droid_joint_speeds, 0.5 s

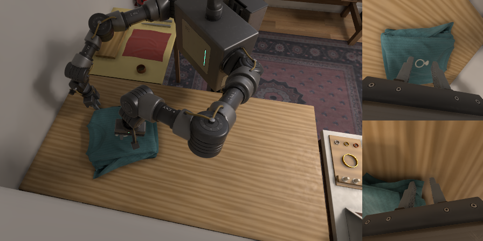R joints 93 11 -121 53 -64 24 -21, 657 -195 26, -2 8 -100, -38 -92 -7, 32. L joints 112 31 -102 103 -70 6 44, 585 175 226, 28 -17 -94, 82 -47 33, 41. Torso joints 688. Base. Camera 553 583 1016, -22 -40 -89, -85 53 -3

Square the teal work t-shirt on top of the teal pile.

[-0.04, -0.02, -0.02, -0.05, 0.02, 0.00, -0.01, 0.71, 0.00, 0.00, 0.00, 0.00, 0.00, 0.00, 0.00, 0.63, 0.000, 0.000, 0.000, 0.000]
